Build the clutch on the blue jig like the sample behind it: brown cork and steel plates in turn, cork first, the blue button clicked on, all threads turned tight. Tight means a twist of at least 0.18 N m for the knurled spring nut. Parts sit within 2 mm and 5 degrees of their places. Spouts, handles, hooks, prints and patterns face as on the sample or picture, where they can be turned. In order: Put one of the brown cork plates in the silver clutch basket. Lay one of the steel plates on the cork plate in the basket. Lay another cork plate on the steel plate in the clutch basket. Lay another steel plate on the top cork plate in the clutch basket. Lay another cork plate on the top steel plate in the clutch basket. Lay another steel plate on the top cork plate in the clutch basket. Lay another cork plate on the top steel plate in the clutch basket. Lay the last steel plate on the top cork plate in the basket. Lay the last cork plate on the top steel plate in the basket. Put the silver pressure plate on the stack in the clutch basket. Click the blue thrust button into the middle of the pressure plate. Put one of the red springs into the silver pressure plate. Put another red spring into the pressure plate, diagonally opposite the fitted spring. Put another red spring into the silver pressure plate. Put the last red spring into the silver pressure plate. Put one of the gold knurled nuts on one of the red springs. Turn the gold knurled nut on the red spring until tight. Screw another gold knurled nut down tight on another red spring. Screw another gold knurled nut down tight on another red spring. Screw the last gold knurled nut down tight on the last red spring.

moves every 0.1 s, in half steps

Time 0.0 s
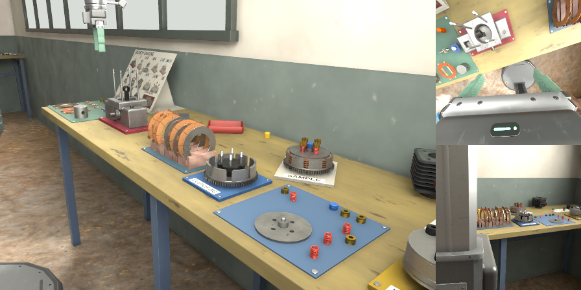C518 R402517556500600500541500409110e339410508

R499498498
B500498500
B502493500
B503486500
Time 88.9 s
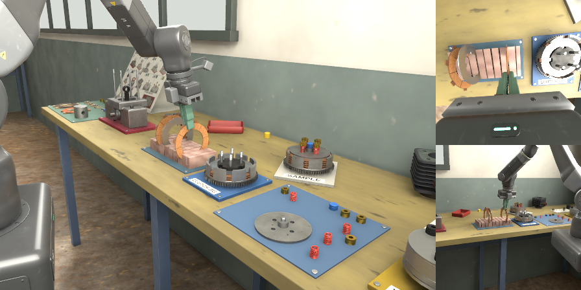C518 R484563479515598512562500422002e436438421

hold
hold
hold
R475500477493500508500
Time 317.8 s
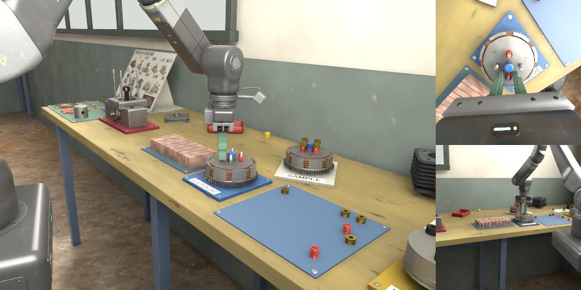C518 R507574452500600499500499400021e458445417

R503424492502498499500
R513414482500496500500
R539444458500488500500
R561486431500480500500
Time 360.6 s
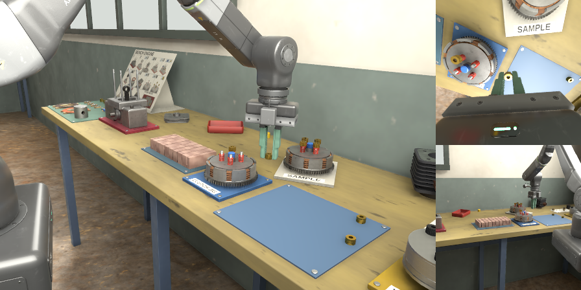C518 R533569439500600500595500467017e471448409

R460484532501462502500
R460486532502464499500
R460484532502464499500
R462484531500464500500
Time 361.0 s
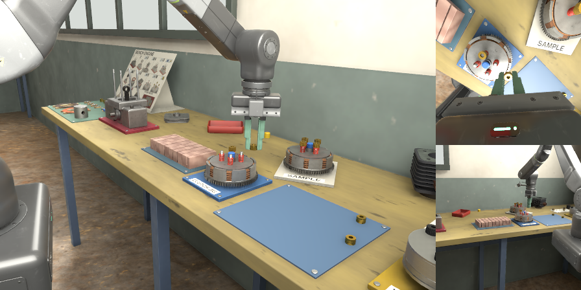C518 R524566446500600500600500495017e465445411

R463490530500466500500
R475504522500476500500
R486518512500486500500
R495516503
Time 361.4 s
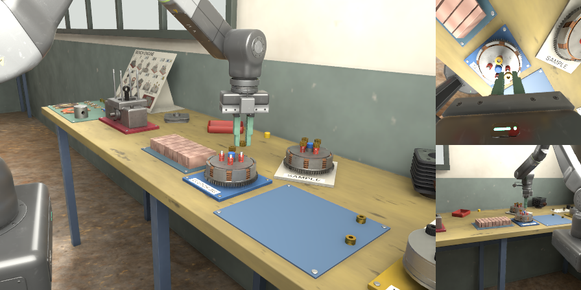C518 R519566451500600500599500514017e462445414

R497506499500498500500
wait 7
R498498496
hold
hold
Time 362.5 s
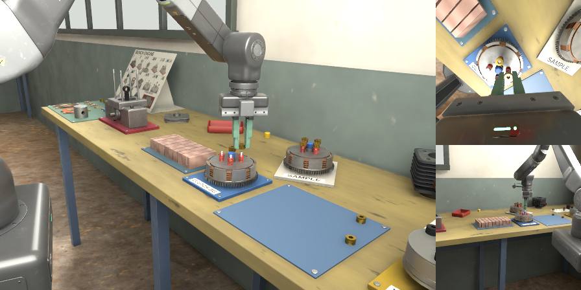C518 R519567451500600500599500515017e462445414

hold
R499504498
R498510496
R498512496
R499510498502506499500
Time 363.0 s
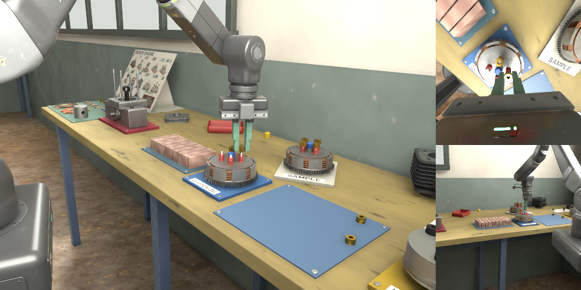C518 R519569450500600500599500515017e463446415

R499506498502538499500
R497502499500574500500
R499498498500590500500
R499498498500592500500
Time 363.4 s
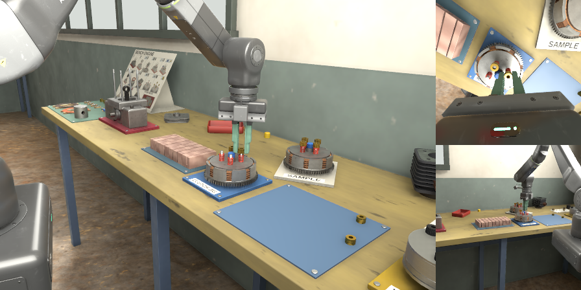C518 R519570450500600500595500470017e463446415

R499498498500594500500
R499498498500588500510
R499498498500554500504
R501498497500520500500
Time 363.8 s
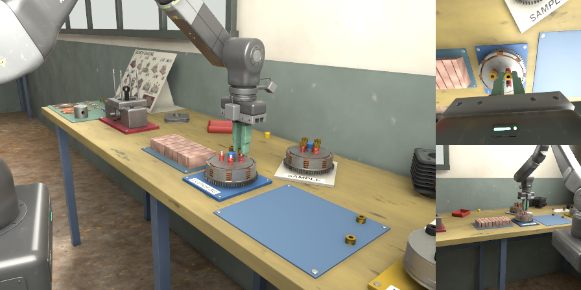C518 R518570451500600500563500423017e463446415

hold
hold
hold
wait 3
R502498495
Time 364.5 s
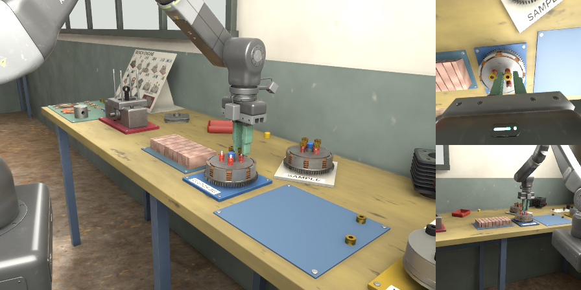C518 R519570450500600500562500422021e463446415

R506498495
R516498501
R523498511
R515498517
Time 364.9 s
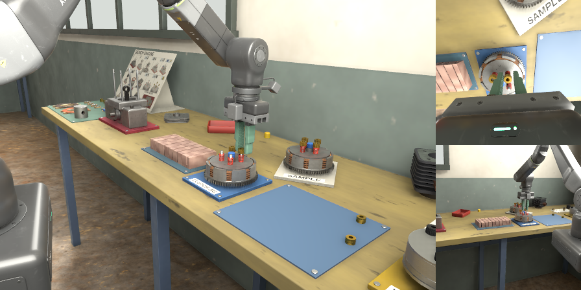C518 R521570452499600500562500422021e464448416

R495498512
R467498492
R453496470
R468496467
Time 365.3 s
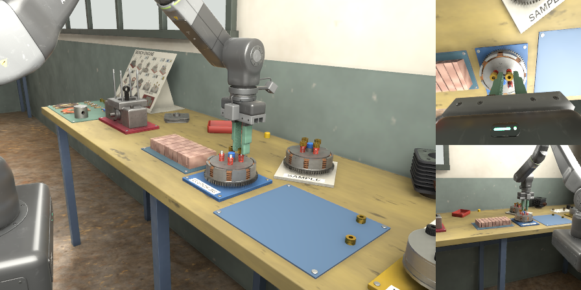C518 R517570450500600500562500422021e462445415

R498496479
R530500505
R543500528
R531500529
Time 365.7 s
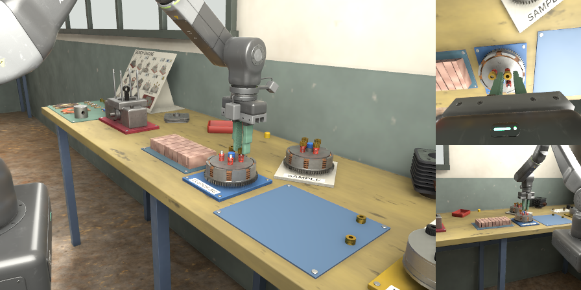C518 R519570450500600500562500422021e464447416

R500500518
R469498491501500497500
R455496469
R465496466
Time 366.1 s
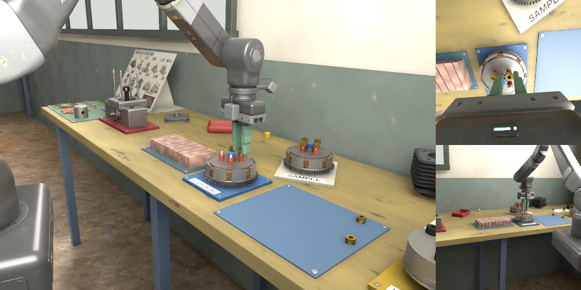C518 R517570450501600500562500422021e462445415

R496498479
R530500505
R545500527
R531500529
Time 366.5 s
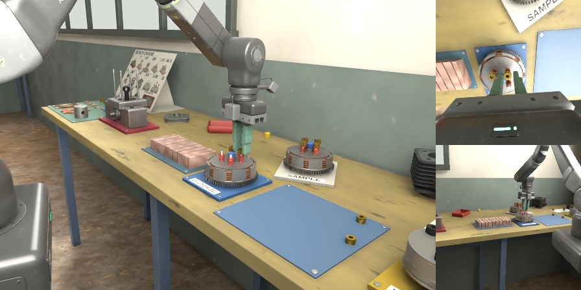C518 R519570450500600500562500422021e464447415

R500498518
R469496491
R455496469
R466496468
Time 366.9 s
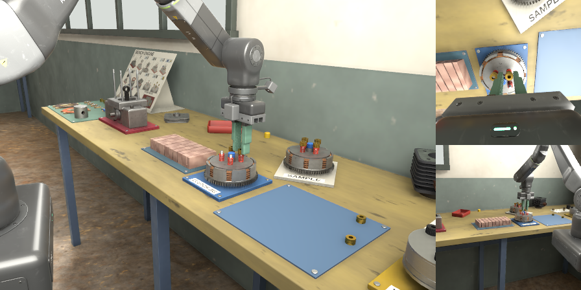C518 R517570450501600500562500422021e462445415

R496498479
R530500503
R545500527
R531498531
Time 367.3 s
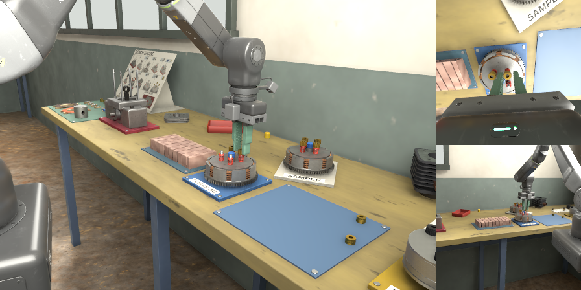C518 R520570451500600500562500422021e464447415

R500498518
R469498491
R455498469
R466498468
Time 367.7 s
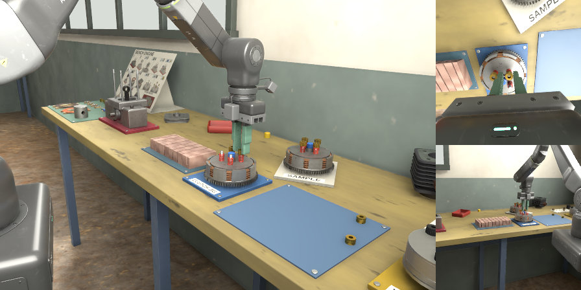C518 R519570451501600500562500422021e462445415

R496496479
R531498504
R545500527
R531500529
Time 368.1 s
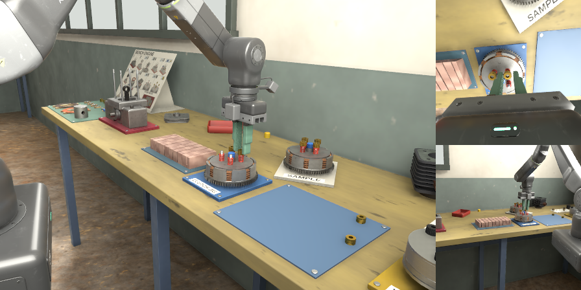C518 R520570451500600500562500422021e464447416

R500498518
R469498491
R455498469
R466496468
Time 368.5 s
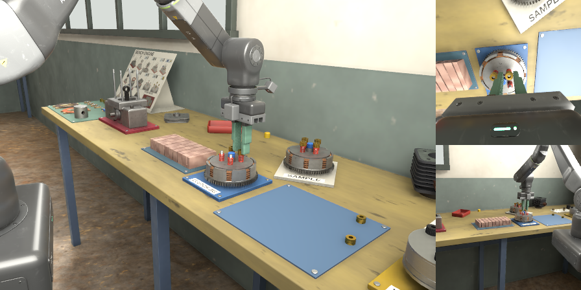C518 R519571451501600500562500422021e462445415

R496496479
R530498503
R545500527
R531500531
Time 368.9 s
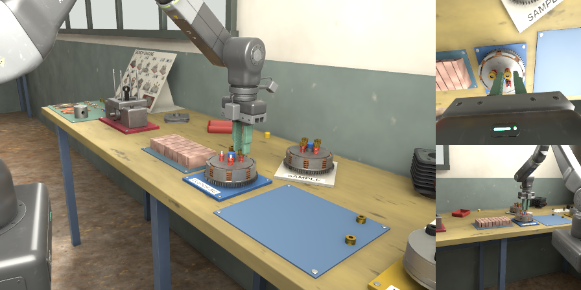C518 R520570451500600500562500422021e464447415

R500500518
R469498491
R453496470
R465496466
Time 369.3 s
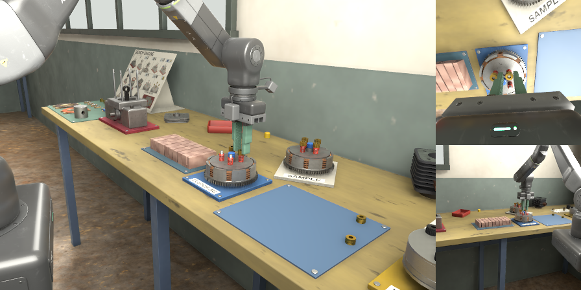C518 R517570450501600500562499422021e462445415

R495498478
R529500503
R543500528
R540500531
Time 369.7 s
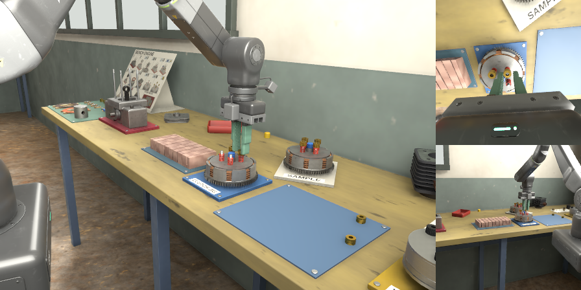C518 R520570451500600500563500422021e464447415

R512500514
R488498495
R477496485
R482498487
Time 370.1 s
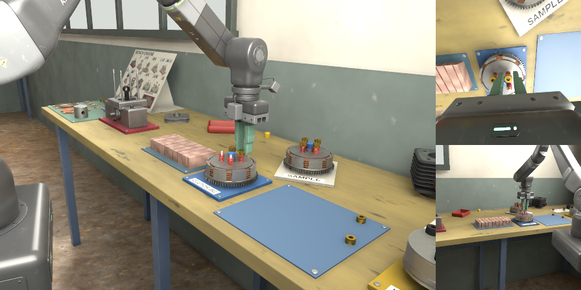C518 R520570451500600500562500422021e463447415

hold
R498498496
R498498496500500500479
hold
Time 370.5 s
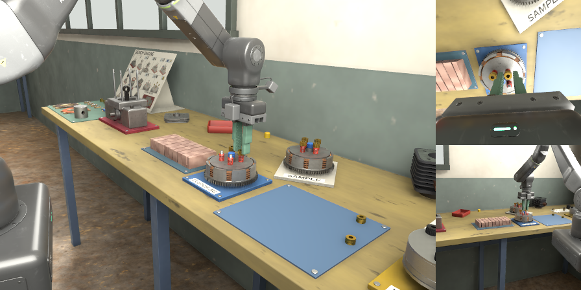C518 R519570451500600500562500422019e463446415

hold
R499498498
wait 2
R499498498500536500500
R499498498500574500500
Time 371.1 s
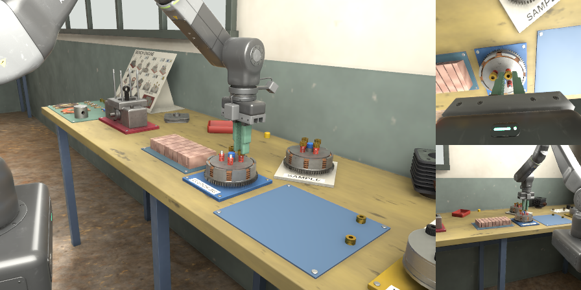C518 R519570451500600500560500420016e463446415

R499498498500590500500
R499498498500590500500
R499498498500590500500
R499498498500592500500
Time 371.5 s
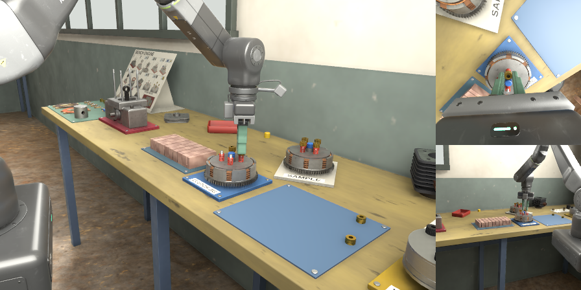C518 R519570451500600500500500400017e463446415

R499498498502592499500
R499498498500592500500
R498498496500592500500
R498498496500584500500
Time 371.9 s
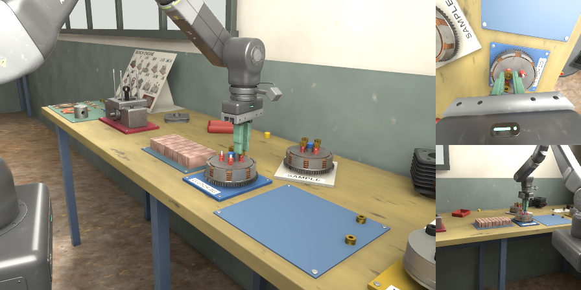C518 R519570451500600500432500427017e463446415

R498498496500554500500
hold
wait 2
R498498496500502500510
R499498498500502500507
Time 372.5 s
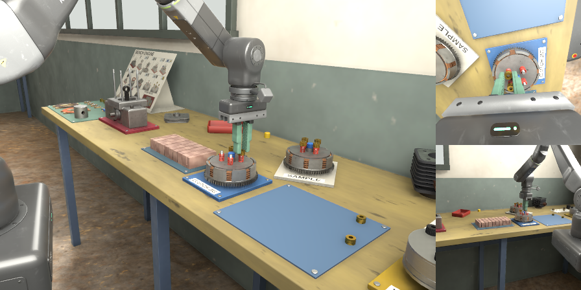C518 R519570451500600500416500445016e463446415

hold
hold
hold
hold
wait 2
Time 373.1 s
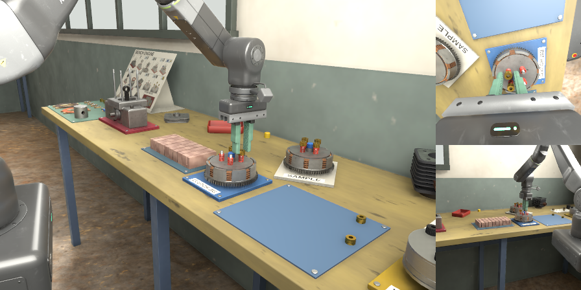C518 R519570451500600500416500445023e463446415

R505486493500496500507
R514474484500490500500
R531484469500478500500
R545502457500468500500
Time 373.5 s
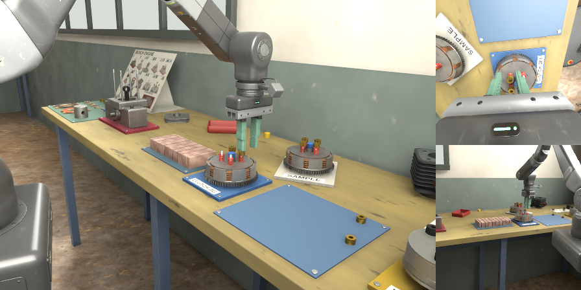C518 R524567446500600500423500436030e464445413

R553512451500462500500
R554510448500462500500
R556508447500462500500
R556510447500462500500
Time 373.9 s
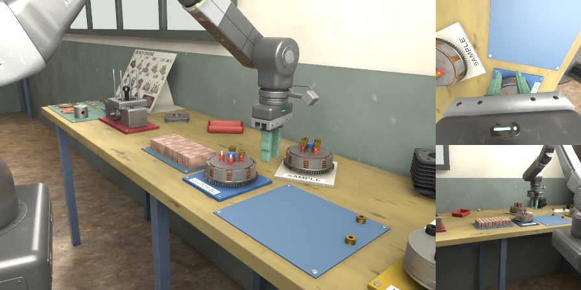C518 R536570436500600500444500417030e472449408

R555510450499462498500
R555510450499462498500
R555510450500462500500
R554510448500462500500
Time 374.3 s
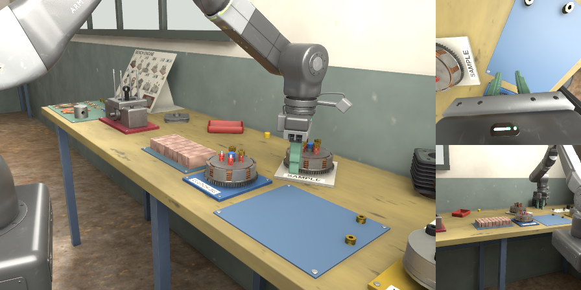C518 R548573425500600500470500405030e480453404

R554510448502462499500
R555510450502462499500
R555512450500462500500
R555510450499460498500
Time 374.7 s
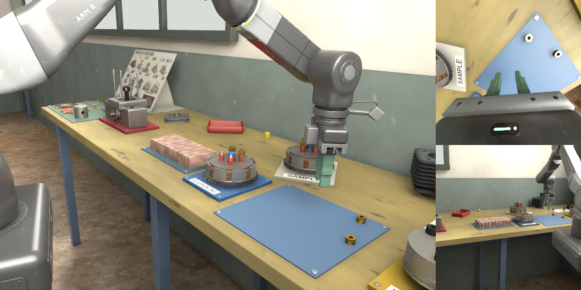C518 R561575414500600500499500400030e488459398

R553510451499460498500
R553510451499462498500
R553512451500464500500
R551514454500466500500
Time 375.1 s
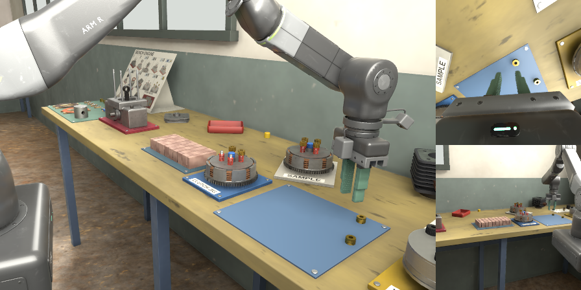C518 R571578405500600500524500403030e496466393

R535526467500476500500
R516534483499486498500
R504524496
hold
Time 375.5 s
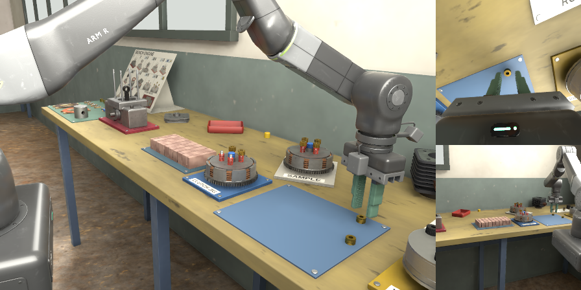C518 R577584400500600500536500407030e500472391

hold
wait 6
R496498502
hold
hold
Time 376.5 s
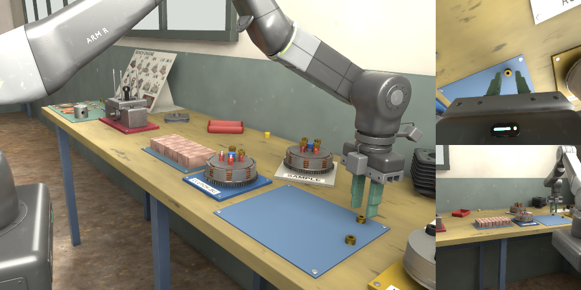C518 R577583401500600500536500407030e500472391

hold
R498508501
R496520502
R496524502
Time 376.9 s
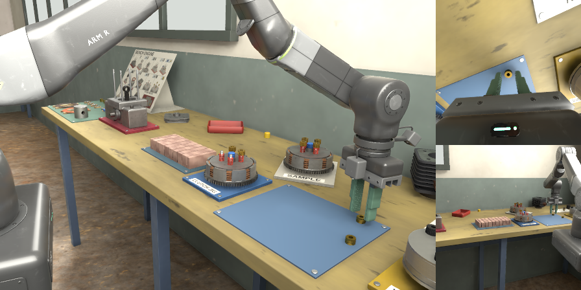C518 R576586401500600500536500407030e501473391

R496520502
R496512502
hold
hold
R499500498500500500470
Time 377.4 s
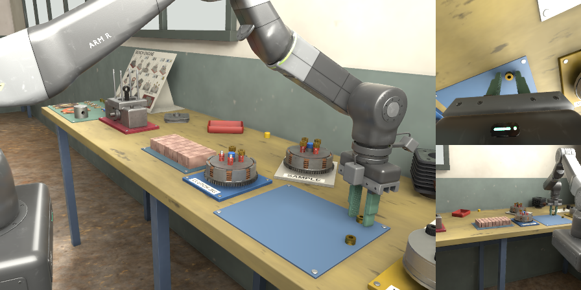C518 R576589401500600500536500407030e502475392

hold
hold
R498498501
hold
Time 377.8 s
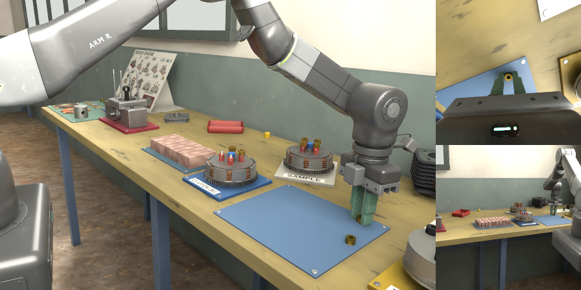C518 R576589401500600500536500407017e502475392

hold
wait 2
R496476502
R489456505500496500500
R466450522500482500500
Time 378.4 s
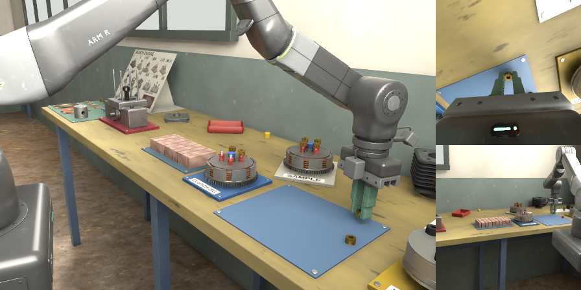C518 R576585402500600500537500407016e500472392

R444460540500470500500
R433468550500464500500
R431478550501462502500
R430482551501462502500
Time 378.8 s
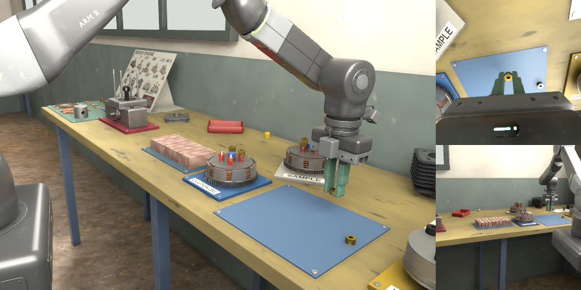C518 R562578411500600500559500419016e491461396

R430480551500460500500
R430480551500460500500
R430482551500462500500
R430482551500462500500
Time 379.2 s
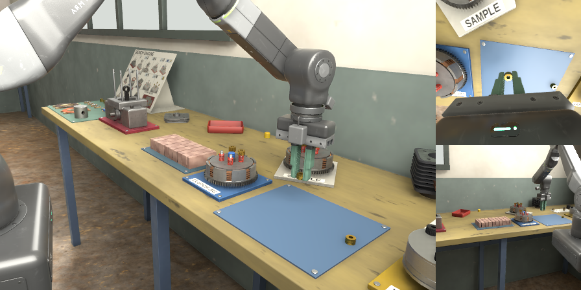C518 R547574422500600500580500440016e481453402

R431480550500462500500
R430480549501462502500
R430480551501462502500
R430480551500460500500
